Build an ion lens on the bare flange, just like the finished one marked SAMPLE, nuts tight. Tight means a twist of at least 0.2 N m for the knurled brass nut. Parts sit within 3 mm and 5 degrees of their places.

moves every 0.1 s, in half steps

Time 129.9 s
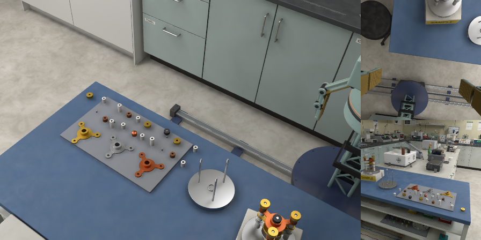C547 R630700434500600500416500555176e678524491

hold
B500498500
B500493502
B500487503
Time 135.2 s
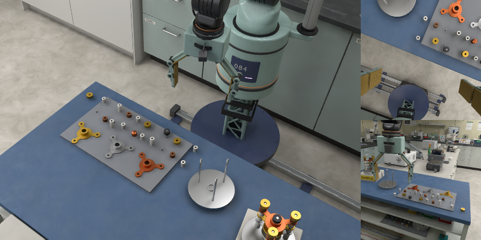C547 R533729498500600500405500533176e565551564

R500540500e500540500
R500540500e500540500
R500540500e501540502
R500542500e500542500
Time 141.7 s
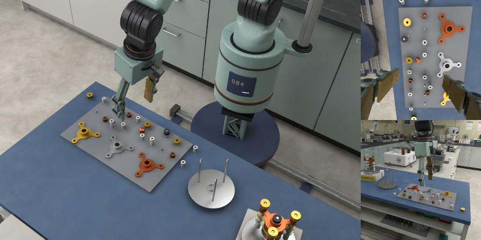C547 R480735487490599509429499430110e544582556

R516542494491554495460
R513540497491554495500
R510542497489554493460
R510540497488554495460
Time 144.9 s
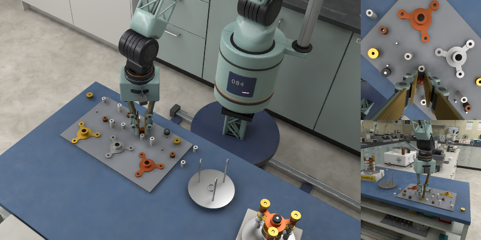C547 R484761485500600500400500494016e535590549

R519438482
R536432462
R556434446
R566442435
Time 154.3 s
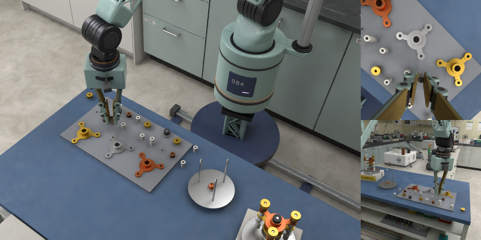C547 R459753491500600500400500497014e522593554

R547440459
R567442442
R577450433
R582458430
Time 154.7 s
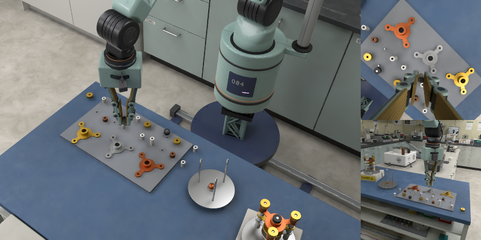C547 R471743480499600501400499497014e534588552

R584462428
R585466427
R585468427
R584470426
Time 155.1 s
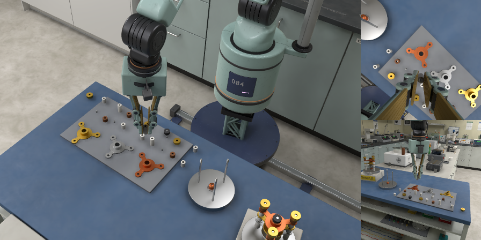C547 R492734462498600501400498497014e545587547

R587472426
R587472426
R587474426
R585478424
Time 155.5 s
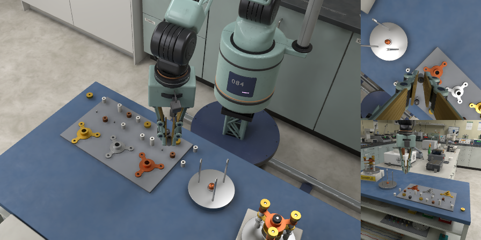C547 R511728446499600501400499497014e554588541

R585480424
R587484426
R588488425
R588494425
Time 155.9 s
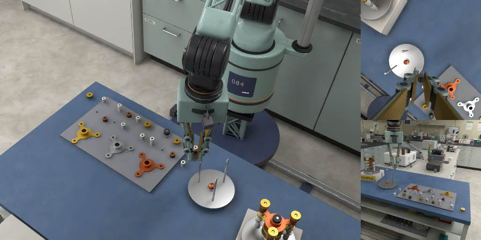C547 R527724432499600501400499497014e563591532

R582498427
R565506441
R545512460
R522510482
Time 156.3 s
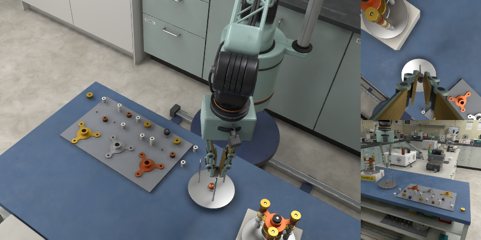C547 R542725419499600502400499497014e569596524

hold
R498498501
hold
R500502500
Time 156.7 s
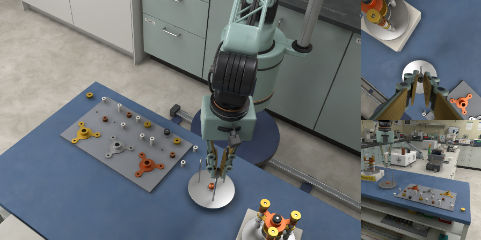C547 R543725419500600500400500497014e569596524

R500506500
R500508500
R499508498
R500508500
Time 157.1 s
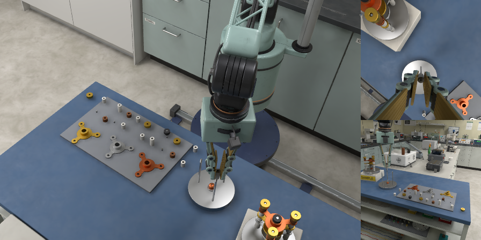C547 R542727418500600500400500497014e569596524

R500512500
R500514500
R500510500
hold
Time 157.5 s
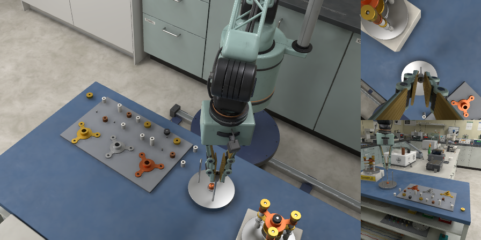C547 R542729418500600500400500497014e569597523

hold
hold
R500534500
R500570500
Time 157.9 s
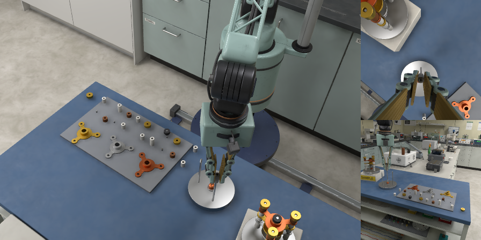C547 R542734418500600500400500497014e569597522

R500596500
R500594500
R500580500
R500562500
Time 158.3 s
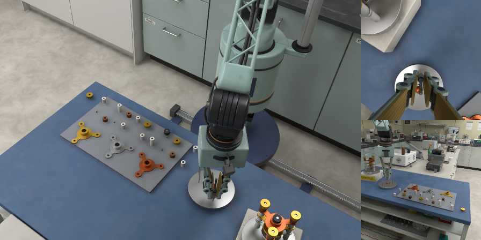C547 R542751418500600501400500497014e567604515

R500536500
R500516500
hold
hold
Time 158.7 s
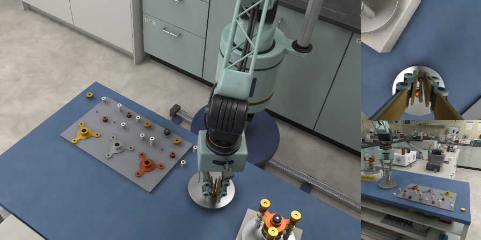C547 R542756418500600500400500497014e566606513

R500500500
hold
R500500500500500500510
R500500500500500500509
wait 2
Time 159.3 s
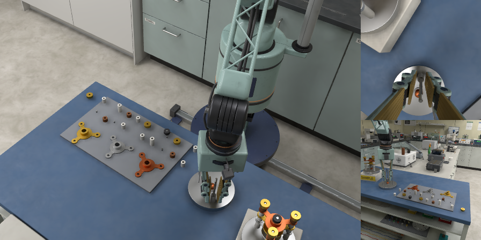C547 R542756418500600500400500497023e566606513

hold
hold
R500474500
R500442500
R501410502
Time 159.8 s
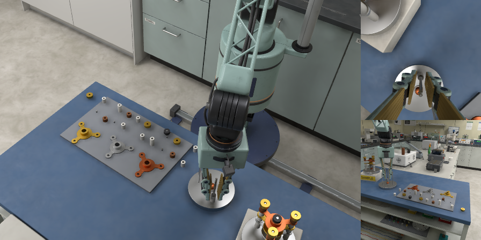C547 R542753418500600500400500497023e567603516

R500398500
R495390507
R486398514
R462428542
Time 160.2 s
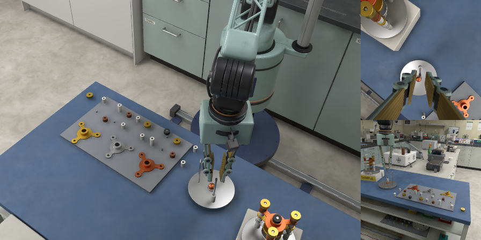C547 R541728420500600499400500497023e569595525

R438464567
R425496582
R424514584
R425526582
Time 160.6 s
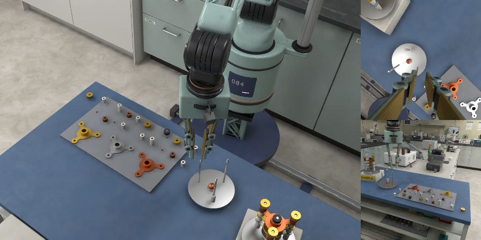C547 R529724434500600499400500496023e562588537

R427532581
R428538580
R428544580
R432550577
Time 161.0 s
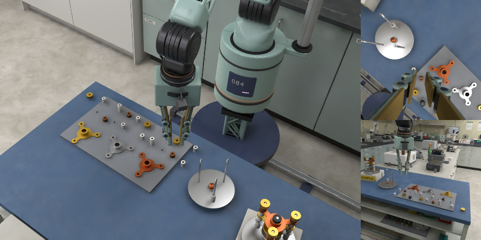C547 R511733453501600499400501497023e554586544

R433554576
R436558571
R443558563
R457550548
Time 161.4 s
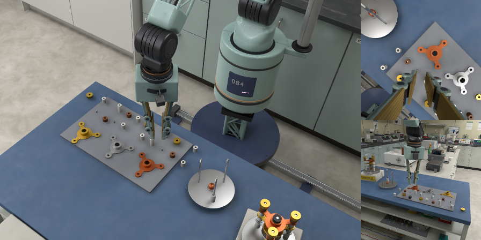C547 R498745469501600499400501497023e545587547

R473536533
R487520516
hold
hold
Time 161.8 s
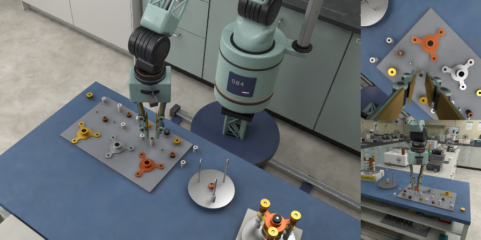C547 R494750473501600500400501497023e542588547

hold
hold
hold
R500514500
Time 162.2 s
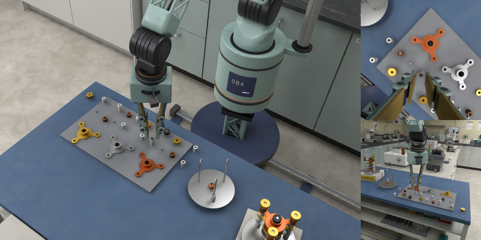C547 R494750473500600500400500497023e543588547

R500530500
R500538500
R500534500
R500524500
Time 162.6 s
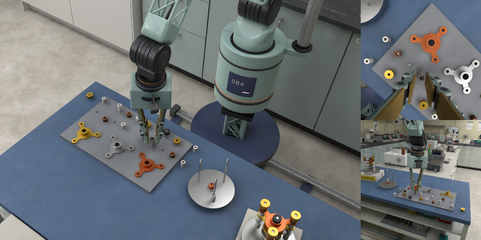C547 R494757473500600501400500497023e541591544

R500516500
hold
hold
hold
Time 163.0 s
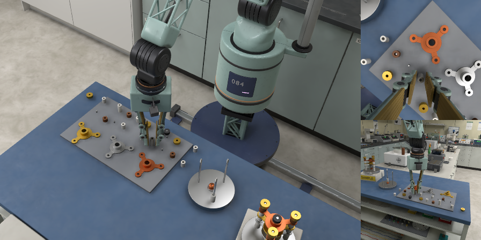C547 R494759473500600500400500497023e540591543

R500500500500500500477
hold
hold
hold
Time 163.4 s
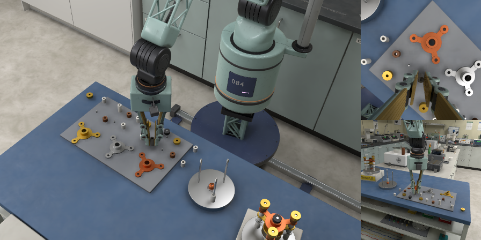C547 R494759473500600500400500497014e540591543

hold
hold
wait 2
R500480500
R503458497
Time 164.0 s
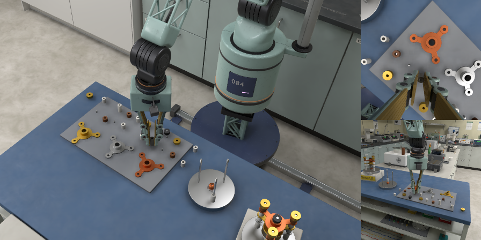C547 R494758473500600500400500497014e540591543

R521436488
R541428474
R563428461
R576436450
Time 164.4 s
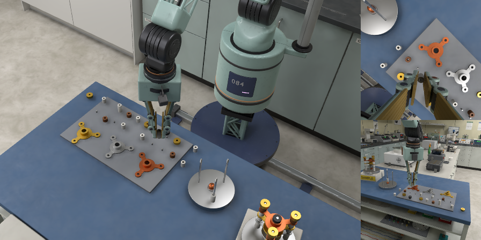C547 R502743468499600500400499497014e549585548

R582444445
R583448444
R588452443
R589458442
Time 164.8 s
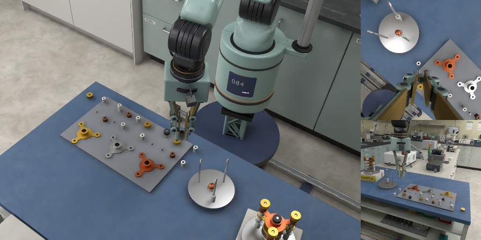C547 R520731456499600501400499497014e561582546

R592464442
R592470439
R592482439
R588492443
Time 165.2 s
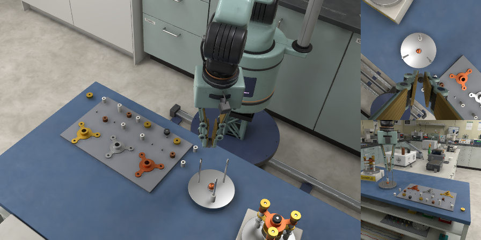C547 R538724445498600501400499497014e570583542

R571504454
R549512468
R524510482
hold
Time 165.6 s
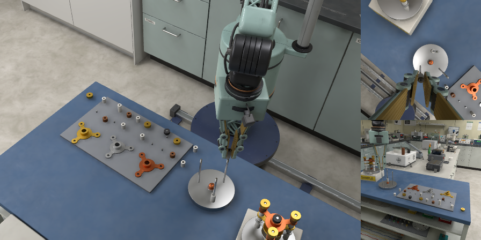C547 R552725436499600501400499497014e575586537

hold
hold
hold
R500504500
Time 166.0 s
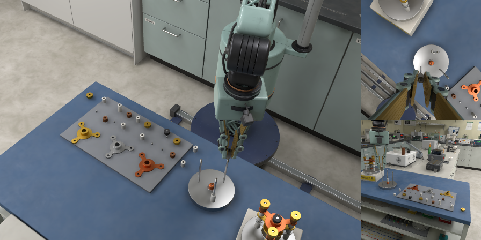C547 R551725436500600500400500497014e574585537

R502508499
R502510499
R500510500
R500512500
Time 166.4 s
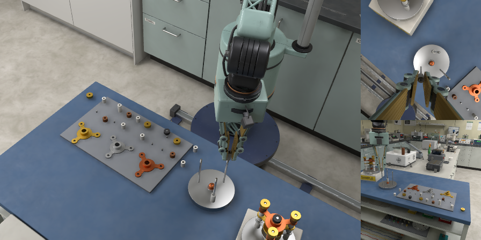C547 R552727436500600501400500497014e574586536

R500514500
hold
hold
hold
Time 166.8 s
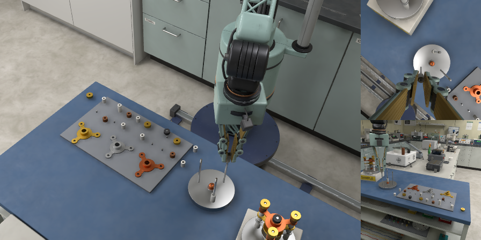C547 R552729436500600500400500497014e574587535

R500500500
R500506500
R500534500
R500566500
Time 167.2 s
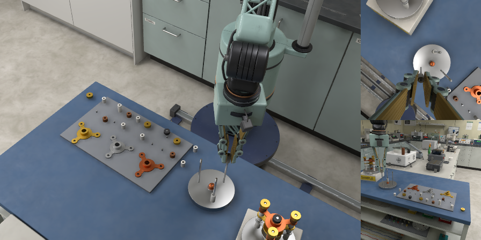C547 R552730436500600500400500497014e574587534

R500592500
R500596500
R500582500
R500560500
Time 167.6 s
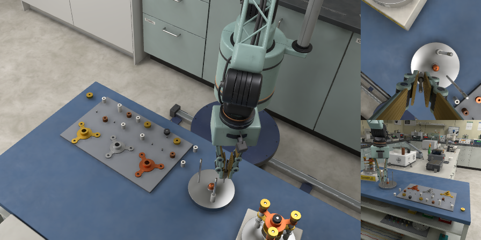C547 R552751436500600502400500497013e572594525

R500534500
R500518503
hold
R500500500
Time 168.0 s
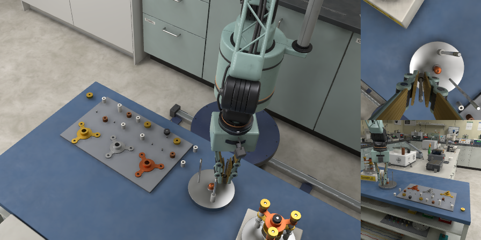C547 R552756436500600500400500497013e571596524

hold
hold
R500500500500500500510
hold
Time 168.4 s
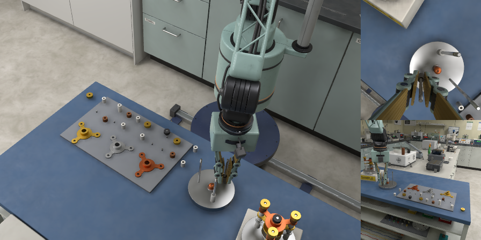C547 R552756436500600500400500497013e571596523

hold
hold
hold
hold
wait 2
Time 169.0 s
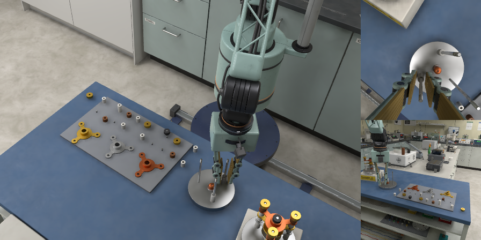C547 R552756436500600500400500497023e571596523

R500470500
R500438500
R500406500
R500396500
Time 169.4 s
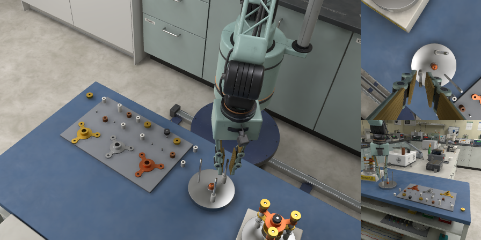C547 R552742436500600500400500497023e573591529

R494388505
R483390514500498500500
R457416536
R432448559503496500500
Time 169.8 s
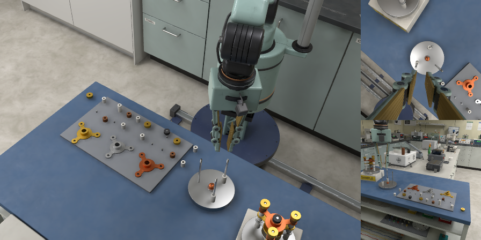C547 R545721441499600499400499495023e573583542

R415480570
R409498575503496500500
R408512576503496500500
R409520575
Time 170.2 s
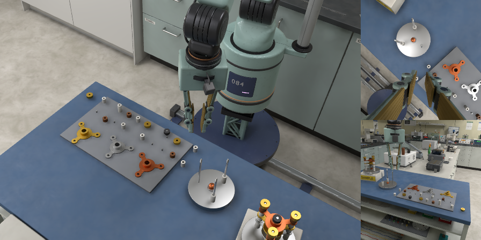C547 R528720455500600499400500492023e566578552

R412524575504498502500
R412528575503496503500
R411534574503496503500
R412536575503496503500
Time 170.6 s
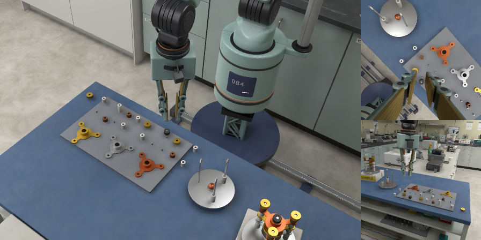C547 R507727473501600499401501490023e557577558

R413536574503496503500
R413538574503496503500
R413540574503496503500
R412544573503496503500
